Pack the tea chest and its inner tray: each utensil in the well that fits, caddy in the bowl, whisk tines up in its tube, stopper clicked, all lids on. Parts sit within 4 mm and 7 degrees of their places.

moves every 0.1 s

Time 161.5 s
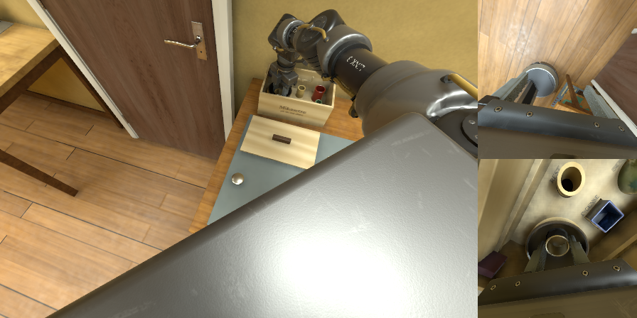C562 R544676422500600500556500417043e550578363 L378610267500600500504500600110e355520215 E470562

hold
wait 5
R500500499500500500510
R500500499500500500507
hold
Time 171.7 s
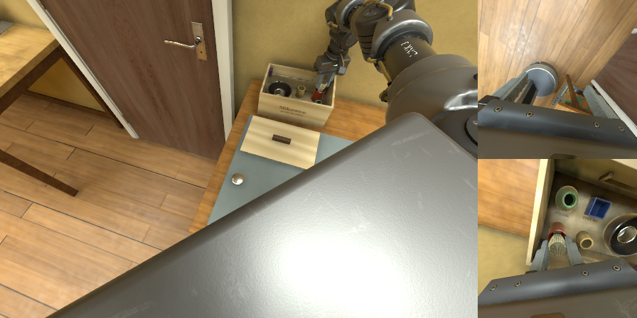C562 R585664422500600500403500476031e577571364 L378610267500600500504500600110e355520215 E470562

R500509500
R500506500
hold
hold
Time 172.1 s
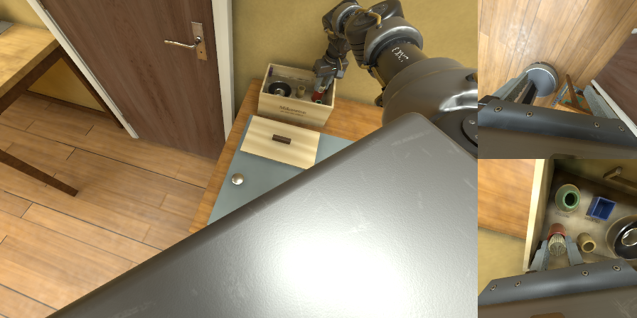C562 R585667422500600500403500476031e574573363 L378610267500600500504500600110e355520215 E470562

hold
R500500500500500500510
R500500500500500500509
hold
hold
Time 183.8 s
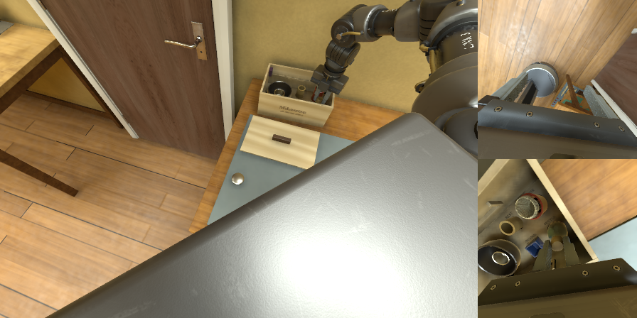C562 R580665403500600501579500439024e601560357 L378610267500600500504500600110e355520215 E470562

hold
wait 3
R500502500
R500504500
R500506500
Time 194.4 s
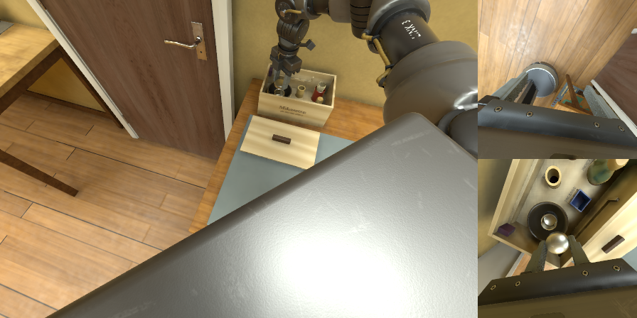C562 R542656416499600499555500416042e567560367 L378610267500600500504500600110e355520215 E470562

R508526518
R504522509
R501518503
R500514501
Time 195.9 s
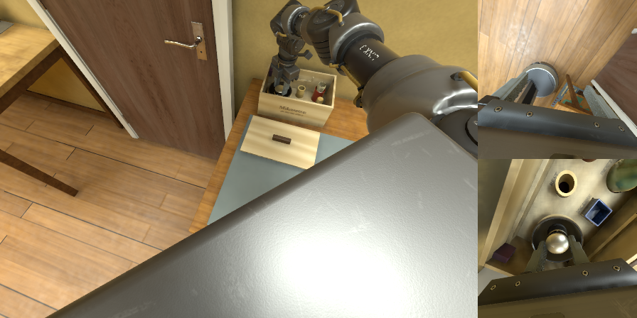C562 R544669422500600500554500416042e554573365 L378610267500600500504500600110e355520215 E470562

R500502500
R499504499
R499505499
R500506500
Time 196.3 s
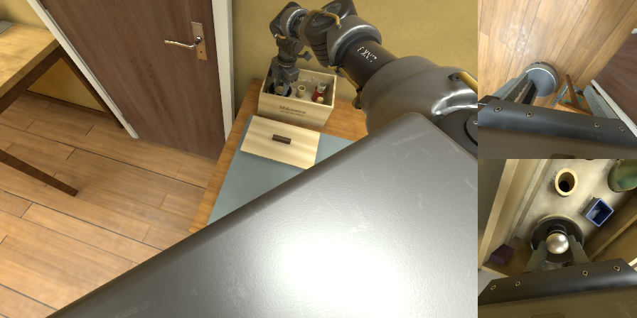C562 R544670422500600500554500416042e553574365 L378610267500600500504500600110e355520215 E470562

R500506500
R500505500
hold
R500500500
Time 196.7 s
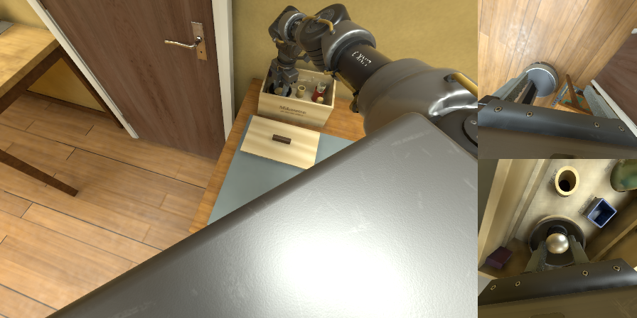C562 R544672422500600500554500416042e551576364 L378610267500600500504500600110e355520215 E470562

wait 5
R500500500500500500510
R500500500500500500508
hold
hold
hold
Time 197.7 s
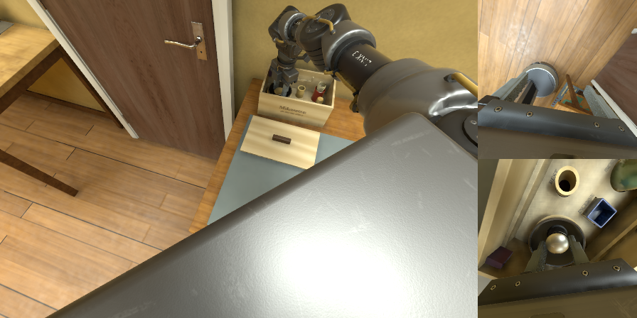C562 R544672422500600500554500416042e551576364 L378610267500600500504500600110e355520215 E470562

hold
hold
hold
R500499500
R501492500
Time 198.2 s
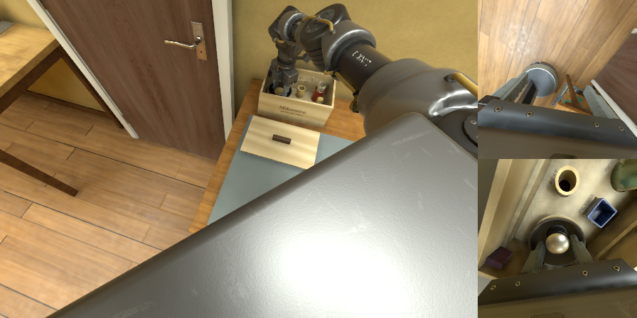C562 R544672422500600500554500416050e551576364 L378610267500600500504500600110e355520215 E470562

R500481499
R498469492500498500500
R495460481500496500500
R491459469500492500500
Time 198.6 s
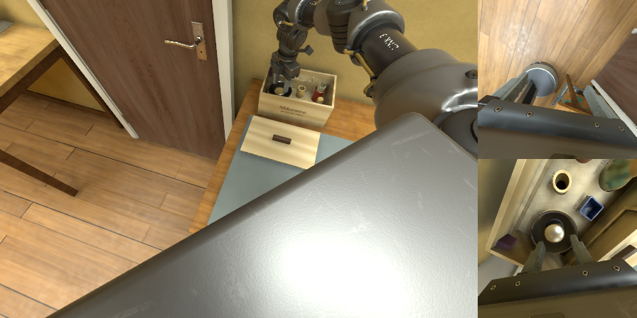C562 R543661418500600500556500417050e564564366 L378610267500600500504500600110e355520214 E470562

R488465460500488500500
R485478451499486500500
R483490446499484500500
R482499444499483500500
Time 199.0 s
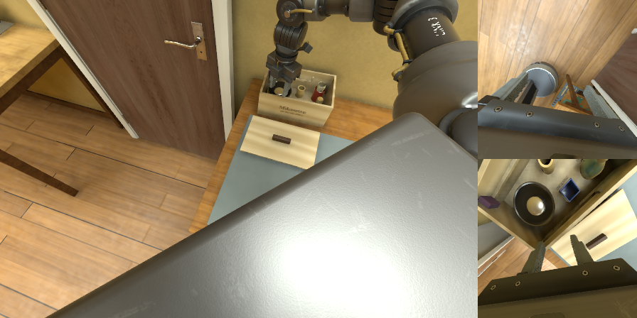C562 R537651400500600501571501430050e580556365 L378610267500600500504500600110e355520215 E470562

R483504443499483500500
R483508443498483500500
R483509443498483500500
R482510443499483500500
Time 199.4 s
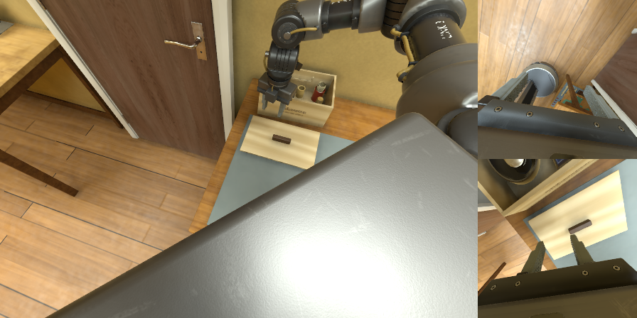C562 R530653376500600501586500449050e583558364 L378610267500600500504500600110e355520215 E470562

R482510444499483500500
R482510443499483500500e482509504
R483509444499483500500e477508505
R483509444499483500500
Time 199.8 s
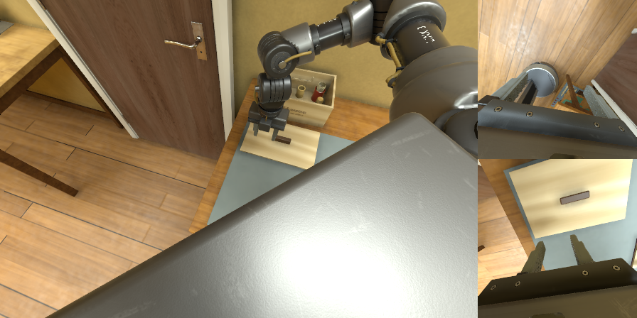C562 R523657353500600501596500472050e576562365 L378610267500600500504500600110e355520215 E470562

R483509445499483500500
R483510445500483500500e457514504
R483509445500483500500e447514501
R482509445500483500500e436510498
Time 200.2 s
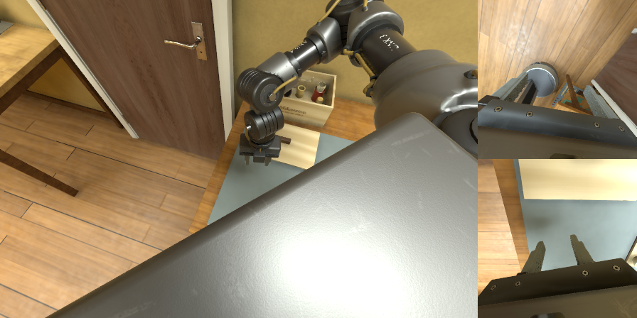C562 R516661330500600501600500496050e558568366 L378610267500600500504500600110e355520215 E470562

R483509444499483500500e431511492
R483509445499484500500e430516485
R483509444499484500500e423513477
R484508448500487500500e424512470
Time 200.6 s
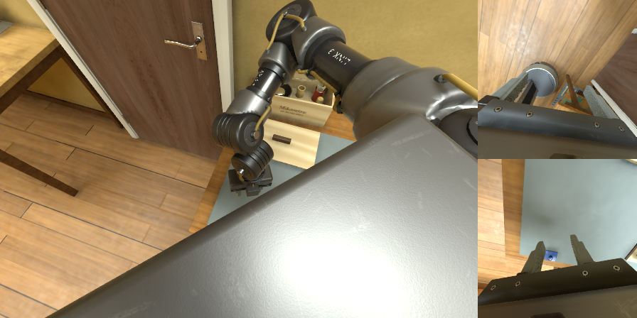C562 R509665306500600500598500520050e528573360 L378610267500600500504500600110e355520215 E470562

R485508453500491500500e434514466
R487509459e444510466
R490509468500498500500e454504469
R494510479
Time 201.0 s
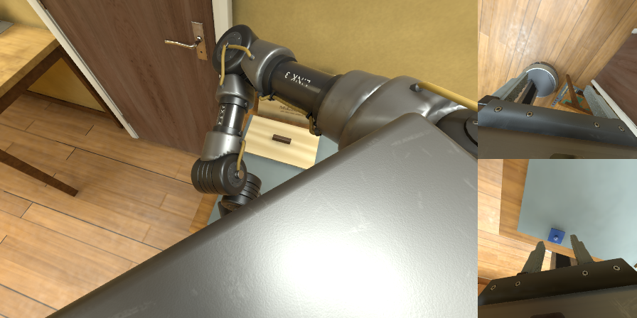C562 R504668289500600500596500528050e503577346 L378610267500600500504500600110e355520215 E470562

R498513490
R500513497
R501511500
R500507500
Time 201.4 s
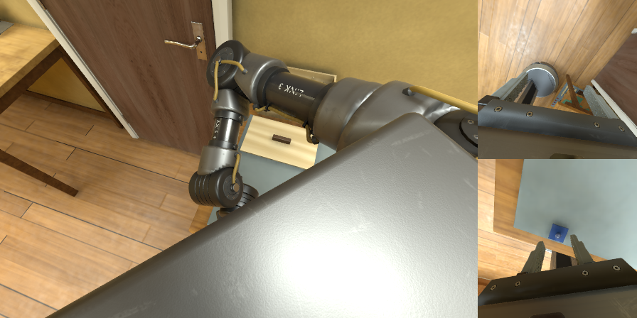C562 R503673286500600500596500529050e502582343 L378610267500600500504500600110e355520215 E470562

R500504500
R500502500
hold
hold
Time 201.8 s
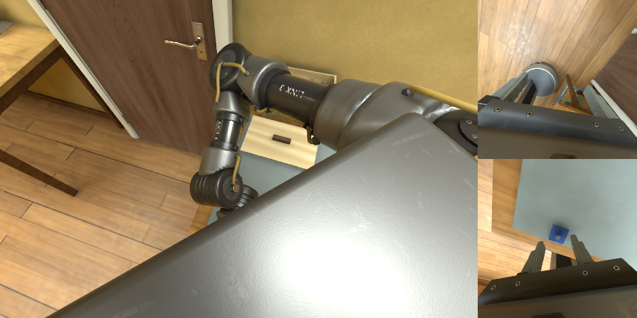C562 R503674287500600500596500529050e503583344 L378610267500600500504500600110e355520215 E470562

hold
hold
R500500500
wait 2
R501506501500501500477
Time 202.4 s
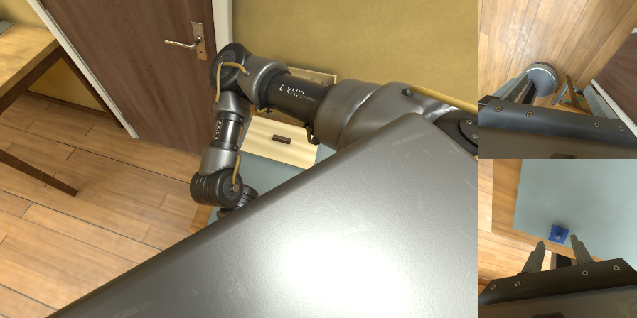C562 R503675287500600500596500529050e503583344 L378610267500600500504500600110e355520215 E470562

R502511502
R501514502
R500514501
R500511500
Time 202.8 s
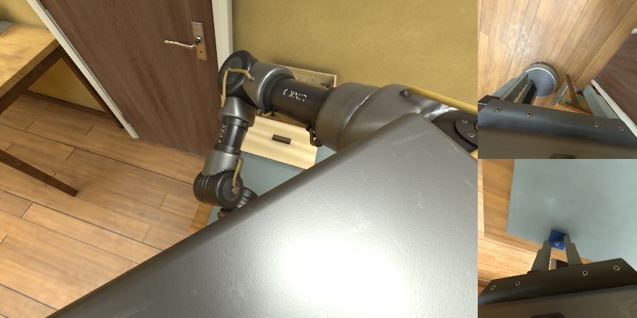C562 R503680287500600500596500528027e507587344 L378610267500600500504500600110e355520215 E470562

R500507500
hold
hold
hold
R500500500500500500481
